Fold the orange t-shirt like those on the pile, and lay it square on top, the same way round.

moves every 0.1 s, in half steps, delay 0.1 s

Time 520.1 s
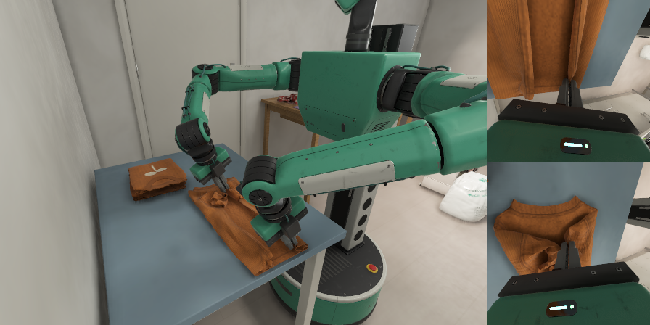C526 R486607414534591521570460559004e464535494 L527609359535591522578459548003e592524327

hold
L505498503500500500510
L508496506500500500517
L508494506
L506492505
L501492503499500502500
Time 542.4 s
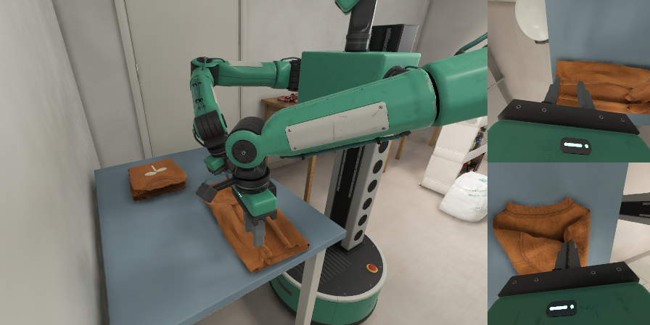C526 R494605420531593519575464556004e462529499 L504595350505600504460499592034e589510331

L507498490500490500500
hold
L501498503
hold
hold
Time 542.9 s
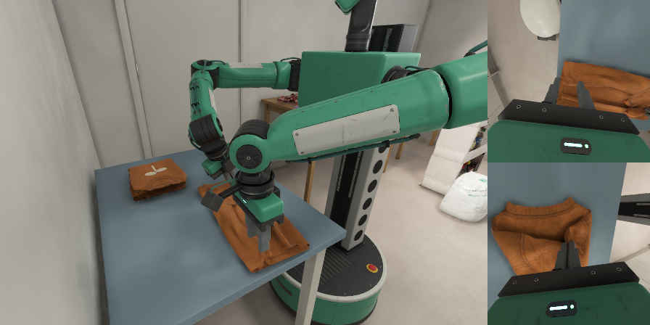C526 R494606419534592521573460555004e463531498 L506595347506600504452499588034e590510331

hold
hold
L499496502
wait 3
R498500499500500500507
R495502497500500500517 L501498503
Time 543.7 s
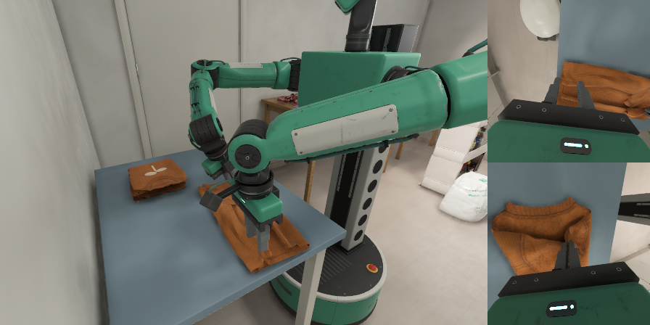C526 R494606419534592521573460555004e463531498 L505595347506600504452499588034e590510331

R495502497
R493500496
R489494495497500501500
R487488494496500503500
R487482495496502507500
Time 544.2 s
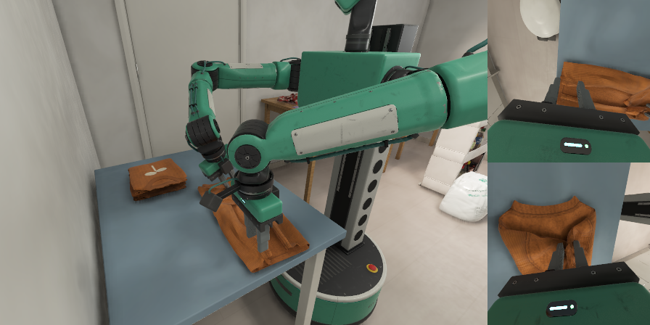C526 R491607418534592521573460555021e463532497 L505595347506600504452499588034e590510331

R489476495495502511500
R495474497494502513500
R502474501492502512497
R508474502492502512500e500470509
R513476502493504514500 L501498503
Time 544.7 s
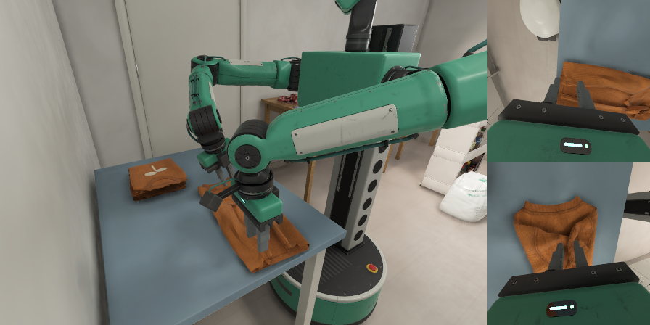C526 R489601416526595516577470556018e463527498 L505595347506600504452499588034e590510331

R516480504493504514500
R518486505491504513496
R518494505492504512500
R521500506495504511500
R526502506495504511500
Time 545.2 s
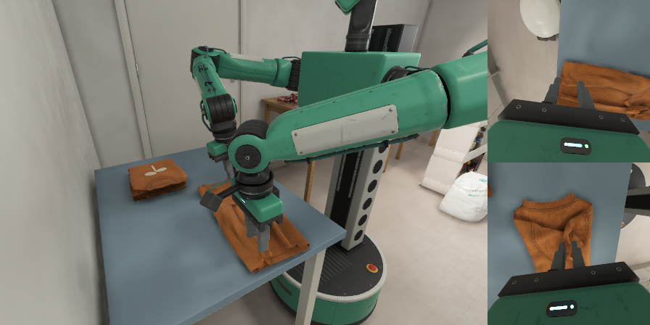C526 R493597417514599508582484555014e463519501 L506595347506600504452499588034e590510331

R530502504496504509496
R531502505496504509500
R532504507494504508500
R532504507495504506500
R528504507496504507500e505488489
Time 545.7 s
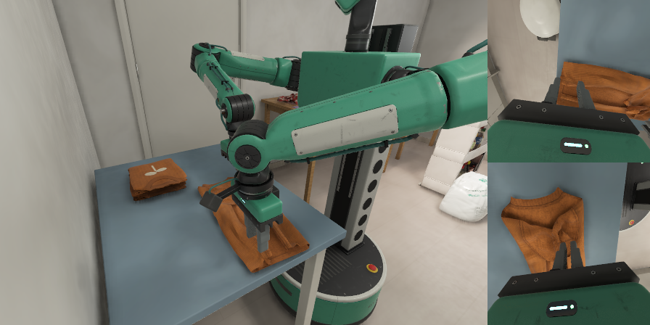C526 R501598418505600503585494552009e464517500 L506595347506600504452499588034e590510331

R524502505496502507500
R521502506497502505503
R513502505499502502503
R505500503500500500495
hold
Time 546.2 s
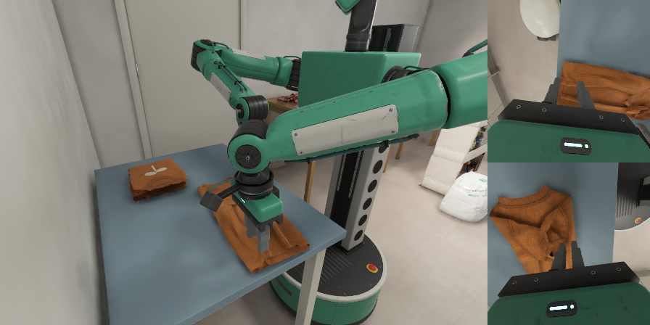C526 R507600419500600500587500550012e465514497 L506595347506600504452499588034e590510331

hold
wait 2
R501506503
R503516504
R504524504
R507526504499502502500
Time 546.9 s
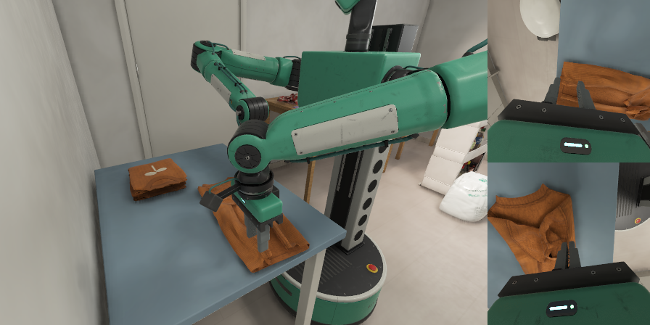C526 R507601419501600500587499550003e465515497 L506595347506600504452499588034e590510331

R507526504
R504526504
R504520504
R504512502
R500504500
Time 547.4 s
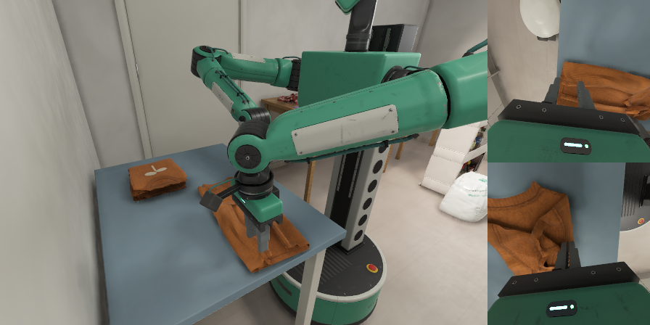C526 R508608420500600500587500549003e465520495 L505595347506600504452499588034e590510331

R494500499e500498500
R488498496
R486498493
R482498491
R479498489
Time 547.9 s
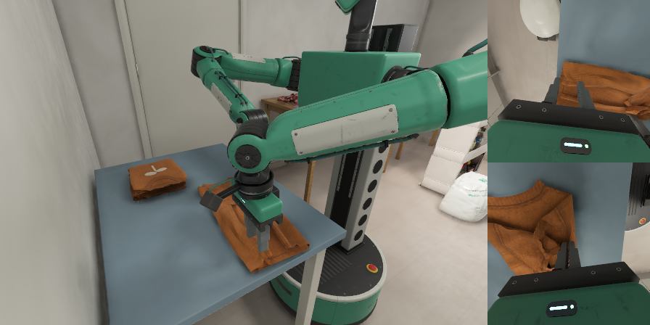C526 R506609418500600500587500549004e465520495 L506595347506600504452499588034e590510331

R480498490
R480498490
R482496491
R482496491
R482496491
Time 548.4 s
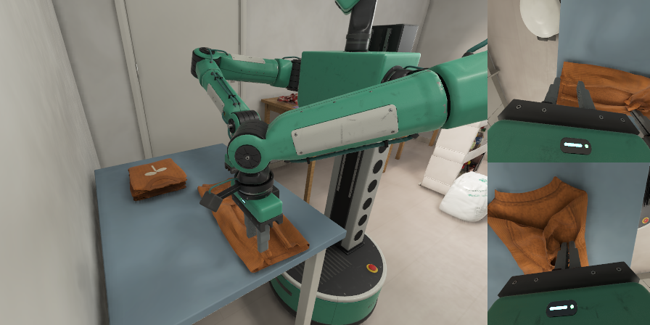C526 R500609415500600500587500549003e465521495 L505595347506600504452499588034e590510331

R481496488
R481496488
R482496491e502498496
R486494493
R489494495
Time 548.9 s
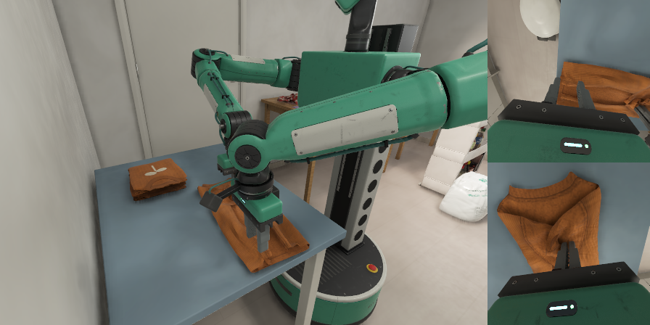C526 R495608412500600500587500549003e465521494 L505595347506600504452499588034e590510331

hold
R497498501
hold
hold
hold
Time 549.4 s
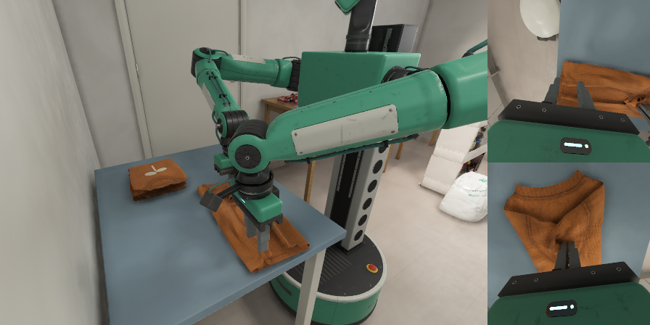C526 R494608410500600500587500549003e465521494 L505595347506600504452499588034e590510331

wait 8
R496498498
R493496496
R490494493
R488494492
R487496491
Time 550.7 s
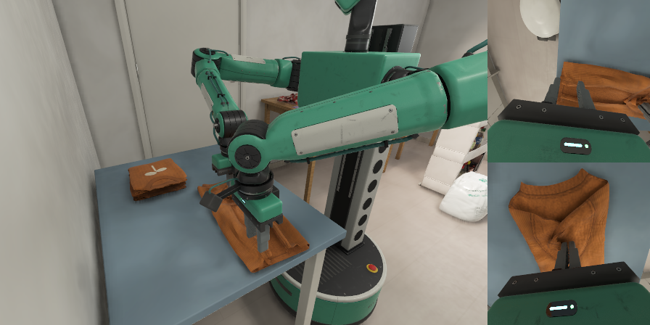C526 R492607409500600500587500549003e465521494 L505595347506600504452499588034e590510331

R487498491
R485498490
R484496487
R482496487
R483498489
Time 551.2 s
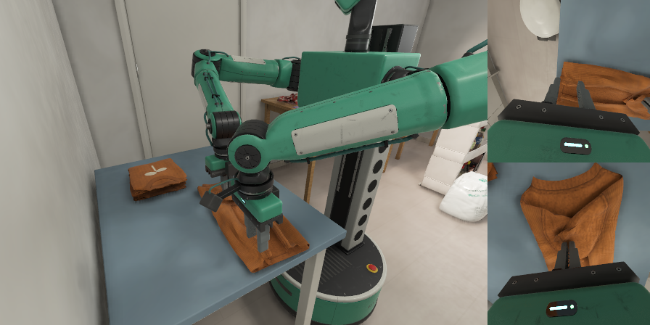C526 R488607405500600500587500549003e465522492 L505595347506600504452499588034e590510331

R483500489
R485498490
R487498491
R489498495e504498493
R493498496e504496493
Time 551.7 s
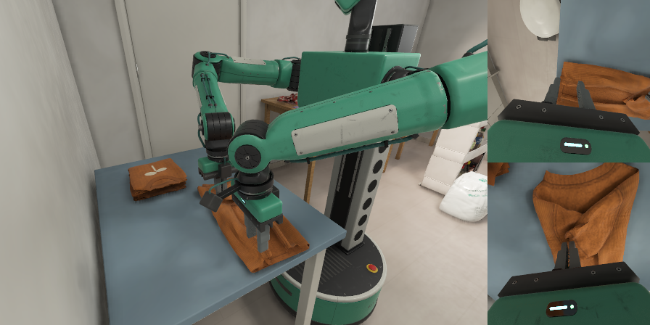C526 R484607402500600500587500549003e466524490 L505595347506600504452499588034e590510331

Re501502498
R501498503
hold
hold
hold
R503486499500502500500
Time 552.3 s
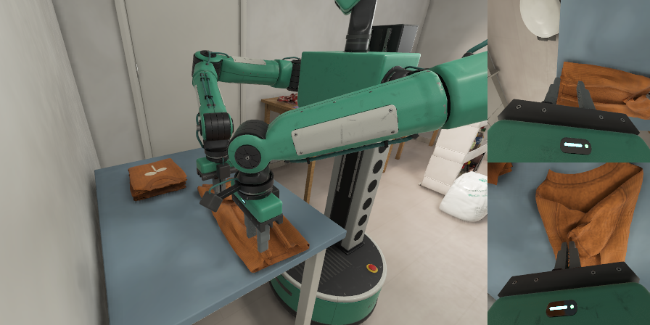C526 R483607402500600500587500549003e466523490 L505595347506600504452499588034e590510331

R502474496500506500500
R504470493500508500500
R504470491500510500505
R509474491499514502500
R517478493499516502503
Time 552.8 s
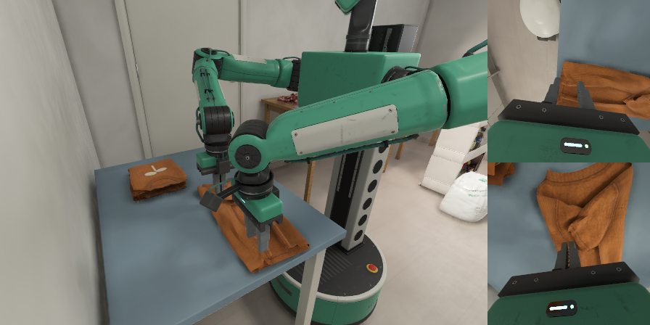C526 R483601400500600500590500544007e467521489 L506595347506600504452499588034e590510331

R526480493497520501500
R533480492497522501500e511482483
R540482491499524502500
R547484492499528502505
R547486490497530501500
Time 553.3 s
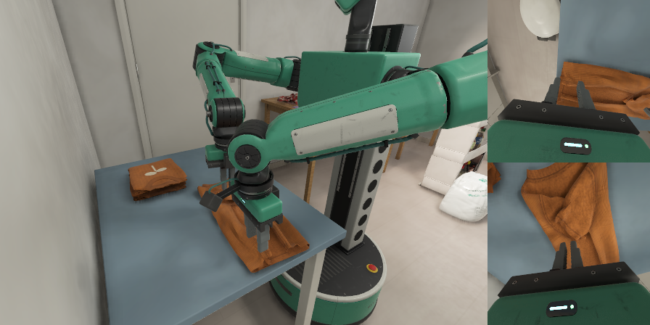C526 R491596397498600499596502526009e469516485 L505595347506600504452499588034e590510331

R548486489497530501503
R549488487497530501500
R547490486496530503503
R544494484496528503500e522486471
R538496483497528501500
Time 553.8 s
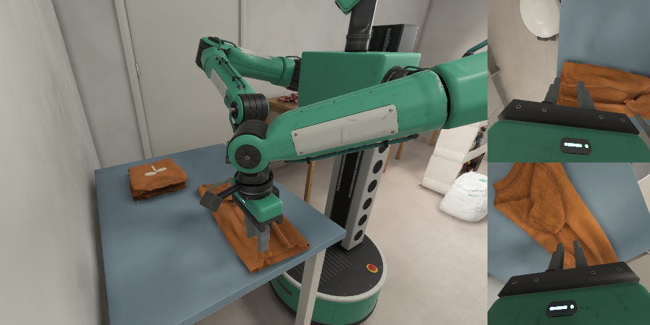C526 R503594394496600498600504498020e474512479 L506595347506600504452499588034e590510331

R532498480498530499500 L501498503
R530498477498530499503
R529502474497528501500 L501500503
R530504472496530500500 L501502503
R530506472496532500500 L500504504
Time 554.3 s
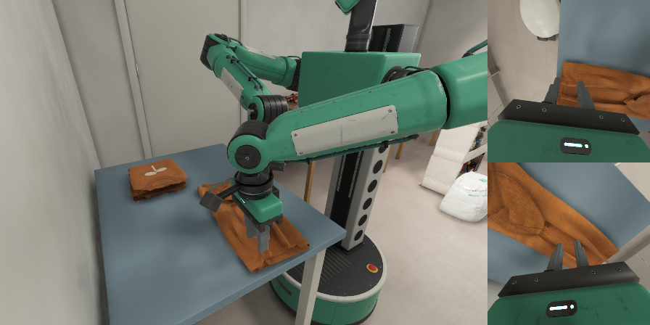C526 R512594387495600497596504472023e480510471 L505596347506600504452499588034e590510331

R529506470496532500500e528506463 L500506504501500498500
R530508468497532501500e532502463 L500506504
R530510468496532500504e532504463 L501506503
R530510468496530500500 L501506503
R527510469496530500505 L500506504501502498500
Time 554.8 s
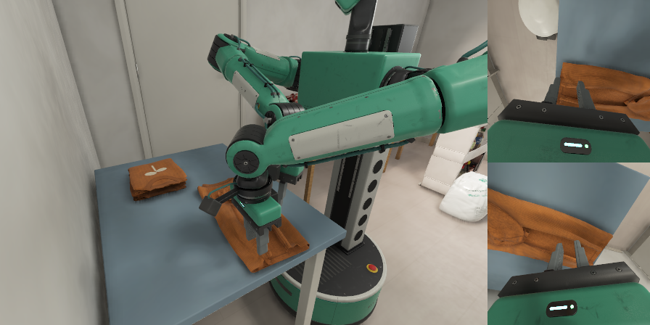C526 R520596378493600496583503444023e487511462 L505598347507600505452499588034e589511331

R526510471496530498500 L500508504
R526512471496530498500 L500508504
R525510472497528501500 L501506503
R524508474497526501503 L501504503499500497500
R523508476496524500500 L500504504
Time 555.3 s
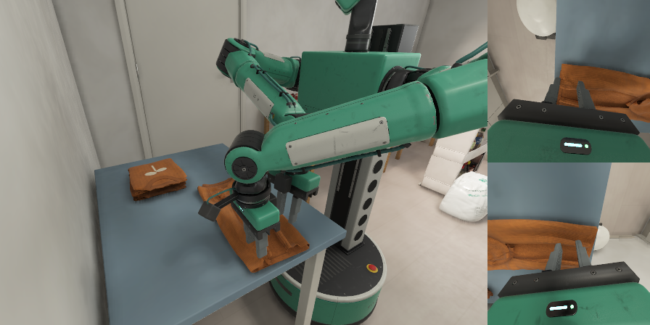C526 R527600370492600495564501423028e495514453 L505600347507600505453499588034e588513331

R520508479496522500500 L500506504500500500497
R516506481497520501500 L500504504500502500497
R515504483497516501500 L501502503
R511502492498510499500
hold
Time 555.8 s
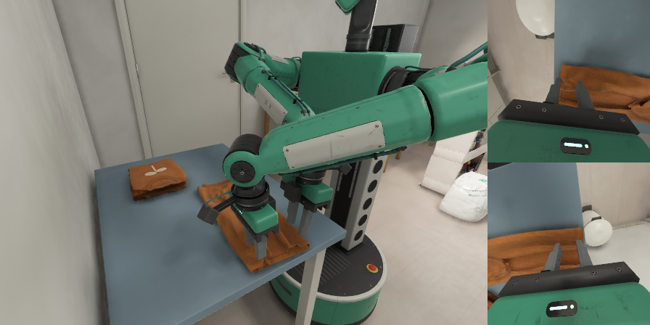C526 R532602363491599494548500412031e501517448 L505602348509599505454500589031e587513331

hold
hold
L501498503
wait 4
R498496504
hold
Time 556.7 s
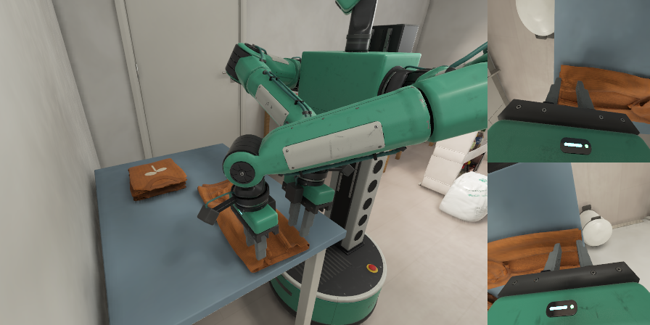C526 R533602363491599494547499412031e502517448 L505602348509599505454500589031e587514331

hold
hold
R504506502 L499504502
R504512502 L499510502
R504516502e501524494 L497516501
R504518502e498532495 L497518501
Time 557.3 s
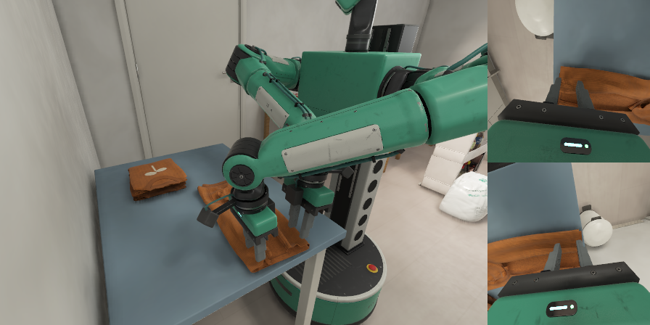C526 R533604363491599494547499412031e502518447 L505604348509599505454500589031e586514331

R504522502e498536495 L497520501
R504520500e498538495 L498520499500498500500
R504518500 L498518499
R504514502 L497514501
hold
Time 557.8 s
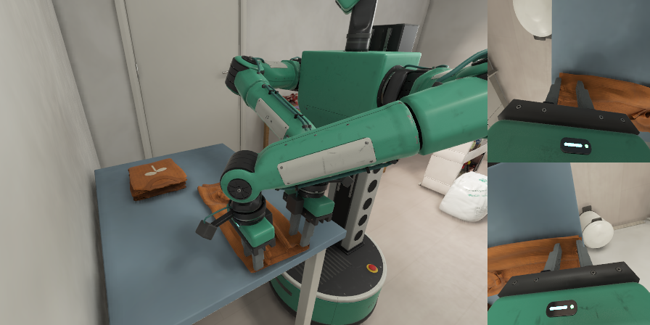C526 R534610362491599494547499412031e501526447 L504610347509599505453499588031e584517332

hold
R501498503
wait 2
R501500503 L501500503
R501502503500500500497 L501502503500500500496
R500502504500500500505 L501502503
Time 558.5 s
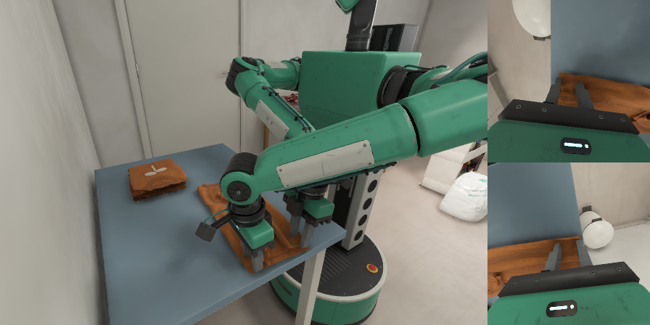C526 R534610362491599494547499412031e501526447 L504610347509599505453499588031e584518332

R499502506500500500492 L500502504500500500494
R499502506 L498504508
R497504505 L498504508500500500497
R496504507500500500497 L498504508
R496504507500500500490 L498502508500500500493
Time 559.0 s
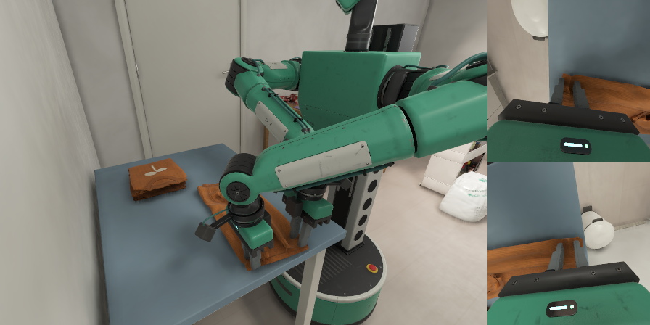C526 R533611363491599494547499412018e500527447 L503611348509599505453499588019e583518332

R496502507 L498502508
R497502505 L498504508500500500497
R496502507500500500497 L498504508
R498502508500500500494 L498502508500500500491
R498504508 L498502508
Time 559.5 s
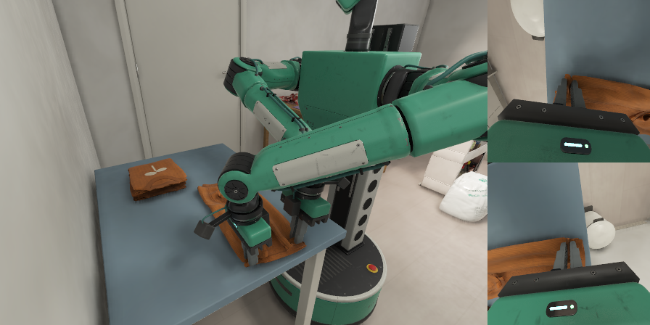C526 R532611365491599495547499411003e499527448 L503611349509599505453500588002e582518332

L499502506
R499502506 L499504506
hold
hold
R498502504 L501502503
R496492507 L499492506
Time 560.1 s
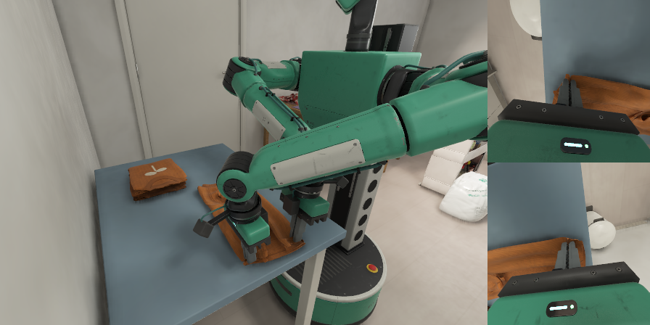C526 R532611365492599494547499411003e498527448 L502611350509599505453500588002e581518333

R495482511 L497482510500502500500
R494472513497500501500 L495472513498502499500
R495466513496500500500 L495464515
R495462515496500498500 L493462514496500498500
R494462517496500498500 L492462516497500496500
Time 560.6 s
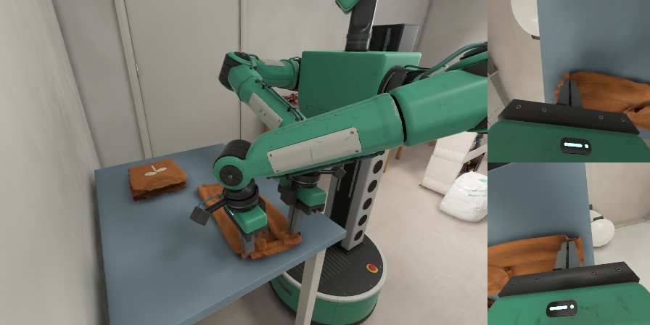C526 R531606368492599493546497412003e496523451 L501605352510599504454501589002e581516333

R492462521496500498500 L490464520497502496500
R487462525496500498500 L488462523495502497500
R486462531496500496500e472474533 L487462529495500497500
R485460535496500496500 L485460535495500497500
R483460538493500496500 L481460538493500496500
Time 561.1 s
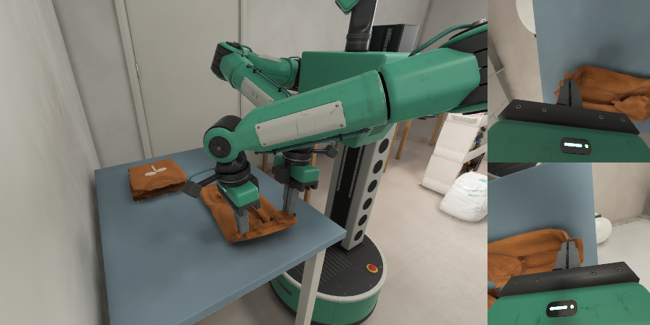C526 R528596374494599489546493412003e489516458 L498596358513599500454505589002e577510336

R482462540493500496500 L480460539493500496500
R481466542494500495500 L482464540493500496500
R482468540494498495500 L482468540493500496500e464478531
R481472542493498496500 L478472543492502494500e457482537
R479474546493500496500 L478474545492502494500e456484538
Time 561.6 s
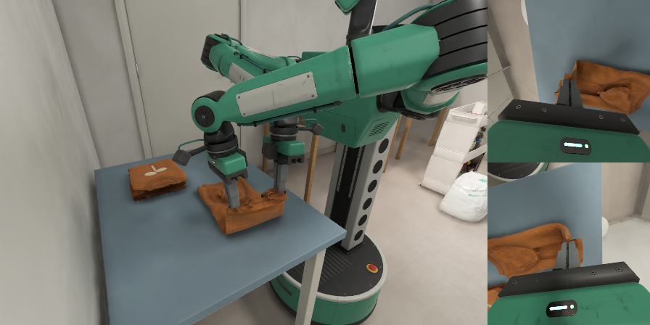C526 R522587384498598482547485413003e479510471 L493586368516599494455513588002e570504343

R476476548492500494500 L477476546491500496500
R477478546492500494500 L477476546491500496500
R480482544493500496500 L480480544491500496500
R485484535493500496500 L485484535493500496500
R492490521 L492490521
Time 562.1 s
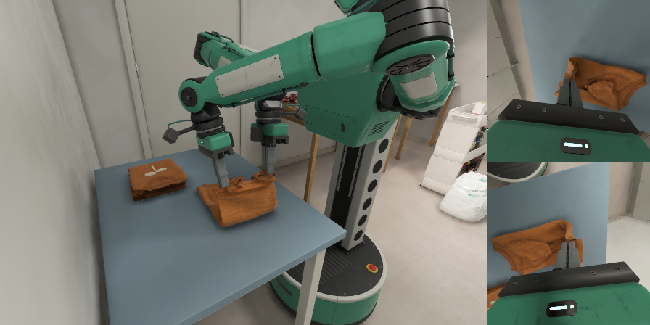C526 R516581396502597475546477414003e471508487 L486581380521597486456522587002e559500354

R498496508
L503498499500500500500
hold
hold
hold
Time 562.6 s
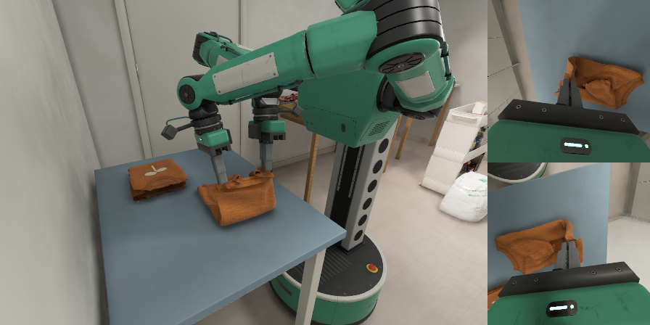C526 R516581397503597474546476414003e469508491 L486580382521597486456523587002e557499356

hold
hold
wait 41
R494500517496500498500e491502522 L492502516496500498500
R486504533494498495500e479510546 L484504532493500496500
R478506545490498493500e473518563 L478506547489502495500
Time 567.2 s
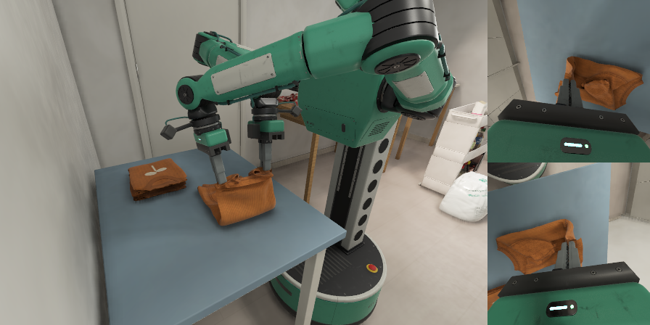C526 R515581399504596473546474415003e468508492 L485581383522596484457524587002e556500357

R475508550490498493500e471524571 L474508552487502495500
R477510551490500493500e474524574 L477510551487500494500
R477512549490500493500 L478510547489500495500
R479516546492500494500 L480516544491500496500
R481520542492498494500 L479520541491500496500
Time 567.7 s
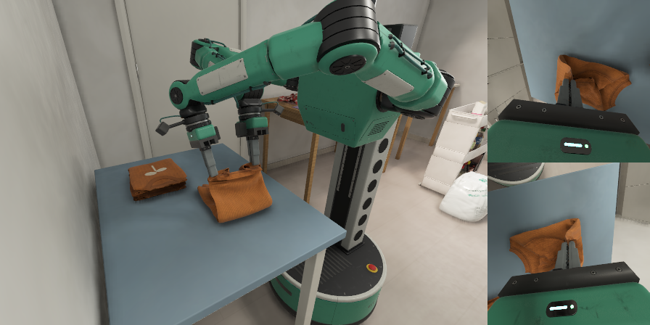C526 R508584412511593464544463418003e462513511 L478584396527593474459535584002e544501371

R483526538491498496500 L483526538491502496500
R484530537491500496500 L484528537491502496500
R487530534493500496500 L486530533491500496500
R490532529494500495500e496526543 L488530528493500496500
R491532522496500496500 L494530521494500499500
